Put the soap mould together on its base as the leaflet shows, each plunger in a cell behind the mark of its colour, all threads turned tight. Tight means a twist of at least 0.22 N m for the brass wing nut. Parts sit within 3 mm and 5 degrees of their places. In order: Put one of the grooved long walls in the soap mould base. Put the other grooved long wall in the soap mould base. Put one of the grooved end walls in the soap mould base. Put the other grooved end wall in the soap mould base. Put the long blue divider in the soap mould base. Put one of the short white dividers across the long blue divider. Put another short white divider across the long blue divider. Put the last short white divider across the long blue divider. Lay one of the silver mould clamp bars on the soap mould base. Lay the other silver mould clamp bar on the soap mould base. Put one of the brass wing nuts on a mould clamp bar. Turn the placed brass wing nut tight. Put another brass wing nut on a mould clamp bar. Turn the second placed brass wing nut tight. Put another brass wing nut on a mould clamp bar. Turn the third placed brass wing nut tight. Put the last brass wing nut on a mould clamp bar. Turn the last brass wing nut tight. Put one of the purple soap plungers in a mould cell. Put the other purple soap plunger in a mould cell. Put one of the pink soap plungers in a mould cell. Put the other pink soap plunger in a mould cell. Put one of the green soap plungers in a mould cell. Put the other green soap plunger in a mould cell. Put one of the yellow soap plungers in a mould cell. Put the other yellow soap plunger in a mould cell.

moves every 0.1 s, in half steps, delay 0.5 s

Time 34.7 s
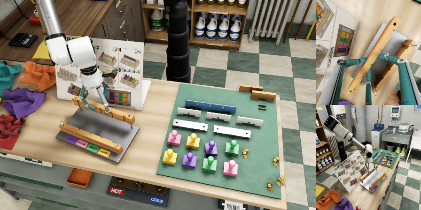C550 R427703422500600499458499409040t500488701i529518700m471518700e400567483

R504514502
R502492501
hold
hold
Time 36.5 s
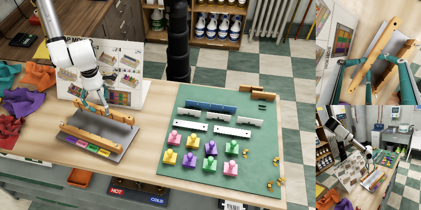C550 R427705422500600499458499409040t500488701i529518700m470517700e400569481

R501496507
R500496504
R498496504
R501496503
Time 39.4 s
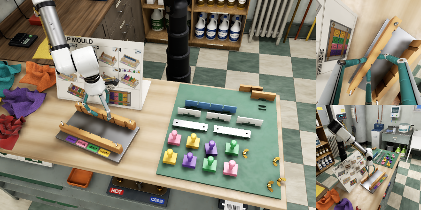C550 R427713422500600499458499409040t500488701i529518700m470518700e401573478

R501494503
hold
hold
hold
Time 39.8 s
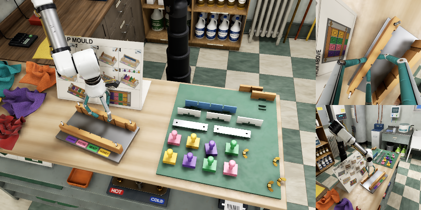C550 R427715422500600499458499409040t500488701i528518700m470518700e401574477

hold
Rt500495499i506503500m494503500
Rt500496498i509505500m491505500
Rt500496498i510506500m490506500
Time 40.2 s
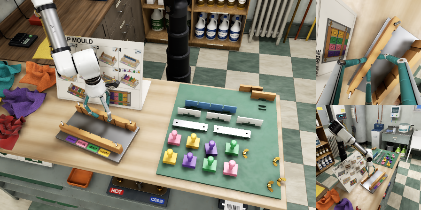C550 R427715422500600499458499409040t500488701i529518700m470518700e401574477

R503498503t500493500i504502500m496503500
Rt500490501i499498500m502499500
Ri497497500m504497500
R501498503t500497500i497497499
hold
Rt500501500
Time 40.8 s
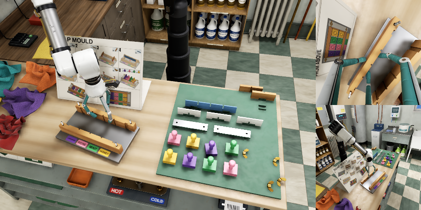C550 R427715422500600499458499409056t500484699i537523700m462522700e401574477

hold
Ri500498500
hold
hold
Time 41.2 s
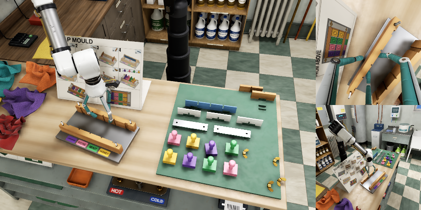C550 R427715422500600499458499409058t500475699i535521700m465520700e401574477

R503490503i499498500
R503480503
R503462503
R503446503
R513434506i499499500
R527428508i500501500
R555436513500498500500
R584448517i501501500
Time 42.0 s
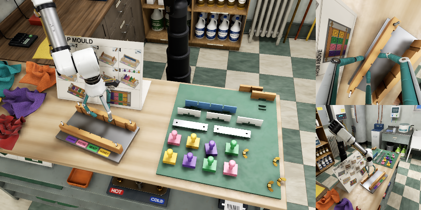C550 R427713422500600499458499409057t500476700i534520700m465520700e401574477

R618466525500496500500
R642480529500496500500
R658490534501494498500
R664496534
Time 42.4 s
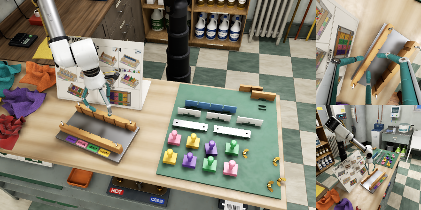C550 R429704423500600499458499409056t500476700i534519700m465520700e401568481

R666496535502494501500
R668498536500494500500
R669498537500494500500
R668498536
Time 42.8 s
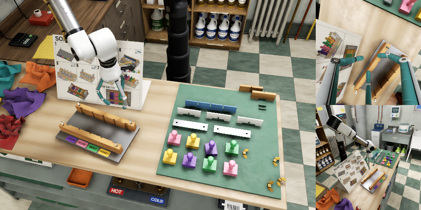C550 R447699426500600499460499408057t500476700i535520700m465520700e402566479

R668496536500496500500
R668496536500496500500
R669496537500494500500e600660430
R670496535e620648434
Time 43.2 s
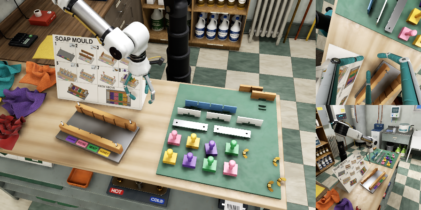C550 R474698431500600499463499407057t500476700i535520700m465520700e406577469

R669494537498494499500
R669494537498494499500
R669496538500494500500
R669496538500494500500
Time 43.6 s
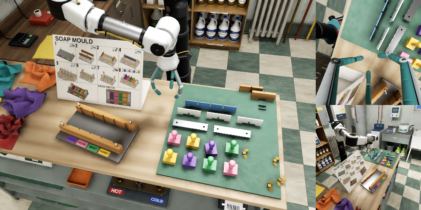C550 R500699437500600500465500406057t500476700i535520700m465520700e414603457

R669496538
R667496538498494499500
R667496538498494499500
R665496537498494499500e664516495
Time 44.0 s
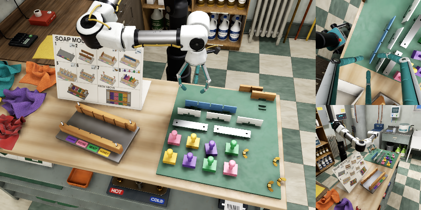C550 R527698442500600500468500405057t500476700i535520700m465520700e435626447

R661500537498494499500e656498498
R649506534
R627518529498496499500
R599530523
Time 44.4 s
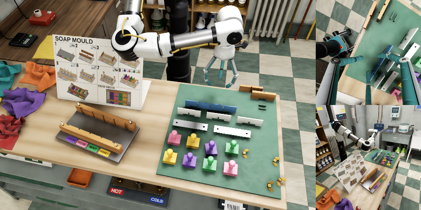C550 R554698447500600500471500404057t500476700i535520700m465520700e463638442

R565540515
R537544510499498497500
R517540507
R507530505
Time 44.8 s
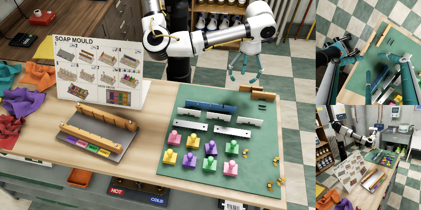C550 R579699452499600500474500404057t500476700i535520700m465520700e489640441

R502516505
hold
hold
hold
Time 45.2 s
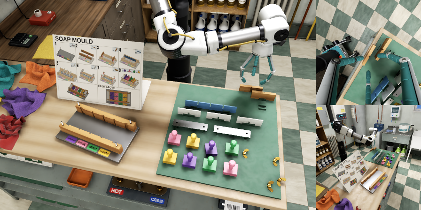C550 R590705454499600500475500403057t500476700i535520700m465520700e502641444

R499498502
hold
hold
hold
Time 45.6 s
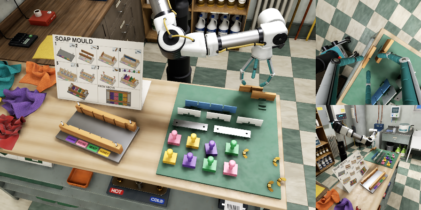C550 R590709454500600500475500403057t500476700i535520700m465520700e502643445

hold
R498498504
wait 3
R500504504
R500512504
R502526505
R503536503
R503540503
R501540503500500500500
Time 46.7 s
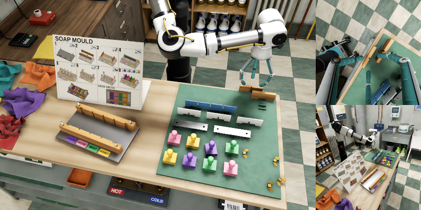C550 R590709454500600500475500403057t500476700i535520700m465520700e501643445

R501532503
R501524503
hold
hold
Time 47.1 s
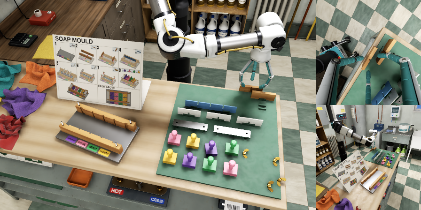C550 R590713454500600500475500403057t500476700i535520700m465520700e501644446

hold
hold
Rt500506501i491495500m510494500
Rt500508500
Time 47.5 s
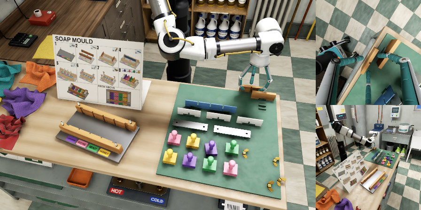C550 R590718454500600500475500403057t500476700i535520700m465520700e501646447

Rt500509499i491495500m509495499
Rt500510498
Rt500509499m502499500
Rt500509499
Rt500509498m501499500
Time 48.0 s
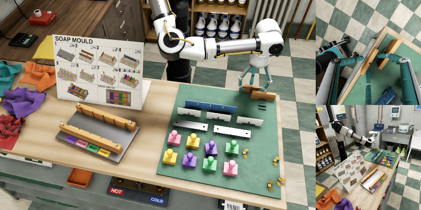C550 R590719454500600500475500403052t500477700i532519700m468519700e501646447

Rt500510498i499498500m502498500
Ri498496499m502496499
Ri497493499m502493499
Ri497490498m503490498
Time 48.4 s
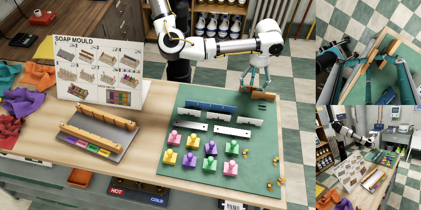C550 R590719454500600500475500403030t500491699i524514700m476514699e501646447

Rt500507497i497489498m503489498
Ri497488498m504488498
hold
hold
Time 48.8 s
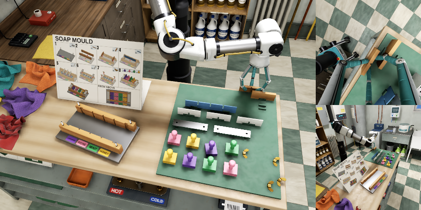C550 R590719454500600500475500403028t500495699i524516700m476516700e501646447

R498492504
R498484504
R499466502
R501450503
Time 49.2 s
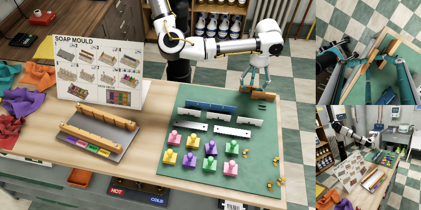C550 R590719454500600500475500403028t500492700i523512699m477512699e501646447

R501432503
R500420504e506476487
R497412501e502474486
R489412500502504501500
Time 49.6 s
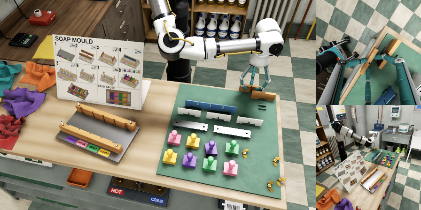C550 R590718454500600500475500403028t500491700i523511699m477511699e501646447

R470422489500512500500
R445436481499520502500e451466472
R414456467499530502500e414462467
R388470458500538500500
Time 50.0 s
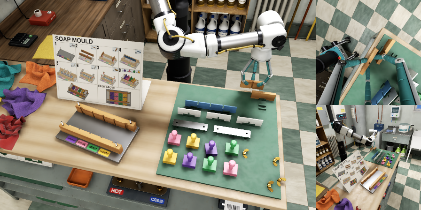C550 R590709454500600500475500403028t500491700i523511699m477511699e502643445

R366484448502546501500
R352492444502552501500
R345496441502554501500
R343498440499554502500
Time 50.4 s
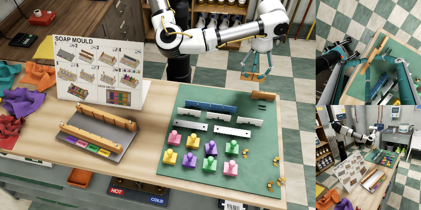C550 R586697453500600500470500405028t500491700i523511699m477511699e499639442

R345496441499554502500
R345496439499556502500
R345496441501556503500
R344496438501556503500
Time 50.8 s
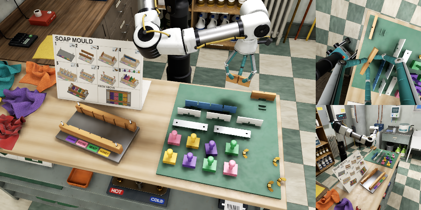C550 R567693445501600500449500414027t500491700i523511699m477511699e479634438

R345496441500554500500
R345498441500554500500
R345496439499554502500
R344496438499556502500
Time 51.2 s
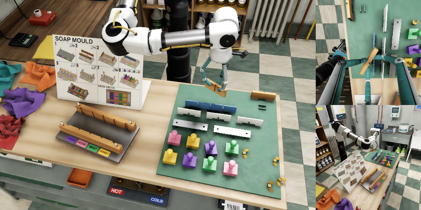C550 R542694435501600500426500433027t500491700i523511699m477511699e454629440

R344496438499556502500
R344496438500556500500
R344496438500554500500
R344494438498554499500
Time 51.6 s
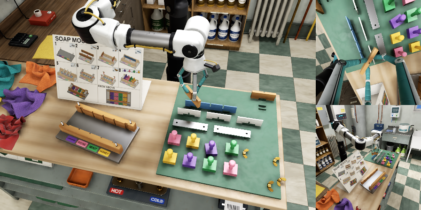C550 R517694425500600500409501458027t500491700i523511699m477511699e431618447

R344494438497554501500
R345496439497554501500
R356504444499552502500
R371512450498546499500
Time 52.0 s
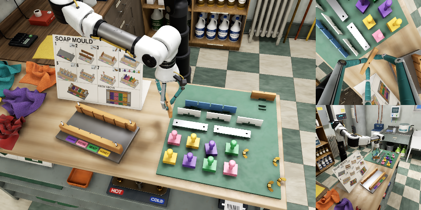C550 R492694415500600501401500488027t500491700i523511699m477511699e415603456

R397522462498536499500
R423526471497526501500
R453528484499516502500
R477528492
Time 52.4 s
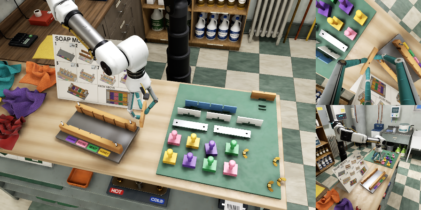C550 R467694405500600500402500518027t500491700i523511699m477511699e408589464

R491522500
R498514504
R500508504
hold
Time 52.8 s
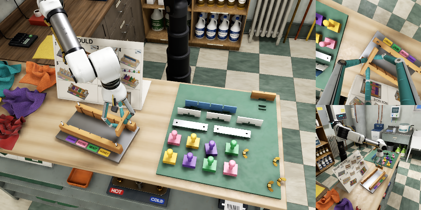C550 R449697398501600500408501539027t500491700i523511699m477511699e406584466

hold
R501498503
hold
hold
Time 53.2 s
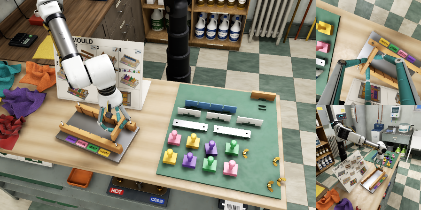C550 R446701396500600500409500542027t500491700i523511699m477511699e407586466

R501498503499502497500
R498498504498502495500
R497500503496502494500
R496502505497502492500
R498506506496502494500
R500510504
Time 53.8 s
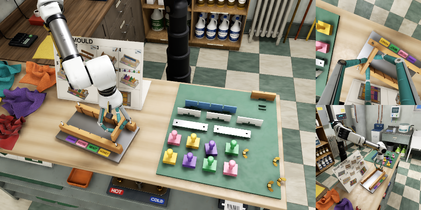C550 R446702396500600500409500542027t500491700i523511699m477511699e407586465

R500512504499500497500
R500512504
R501512503
R501512503
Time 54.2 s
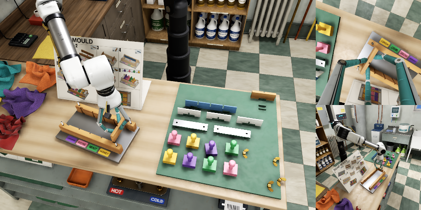C550 R446702396503600499410503543027t500491700i523511699m477511699e406585466

R501514503
R501514503
R501512503
R500512504
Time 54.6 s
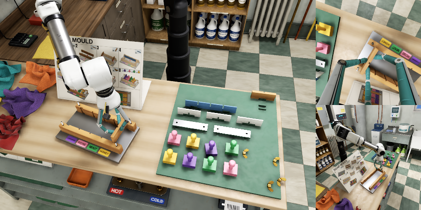C550 R446705396505600498410505544027t500491700i523511699m477511699e406585466

R500512504
R500514504
R501514503
R501514503
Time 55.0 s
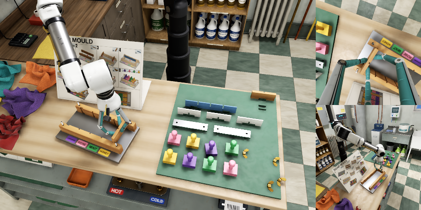C550 R446707396505600498410505543027t500491700i523511699m477511699e407587466

R501512503
R500512504
R500512504
R501512503
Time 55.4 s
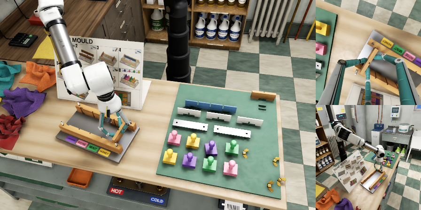C550 R446710396505600498410505543027t500491700i523511699m477511699e407588465

R501512503
R501510503
R501508503
R501496503
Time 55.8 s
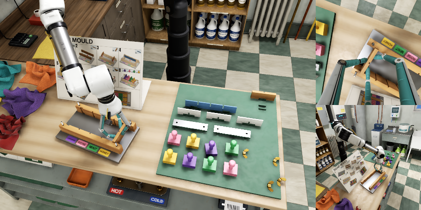C550 R446712396505600498410505543027t500491700i523511699m477511699e407589464

hold
hold
hold
hold
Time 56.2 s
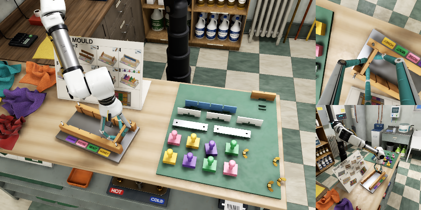C550 R446714396505600498410505543027t500491700i523511699m477511699e408591464

hold
Rt500494499i508505500m492505500
Rt500496498
Rt500496498i509505500m491505500
